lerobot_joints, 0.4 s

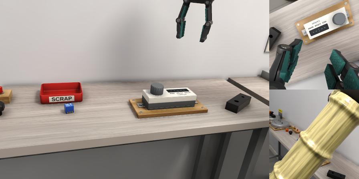R joints 156 22 40 100 -33 -76 93, 657 -91 1071, 0 1 -100, 77 64 1, 54. Torso joints 402. Camera 126 376 1183, 80 -44 -40, -45 -89 7
{"j1.pos": 156.1, "j2.pos": 22.3, "j3.pos": 40.2, "j4.pos": 100.5, "j5.pos": -32.7, "j6.pos": -75.9, "j7.pos": 92.7, "grip.pos": 48, "t1.pos": 402.1}

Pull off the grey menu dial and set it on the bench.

{"j1.pos": 157.5, "j2.pos": 11.2, "j3.pos": 37.5, "j4.pos": 100.9, "j5.pos": -23.6, "j6.pos": -68.3, "j7.pos": 119.6, "grip.pos": 48, "t1.pos": 401.8}
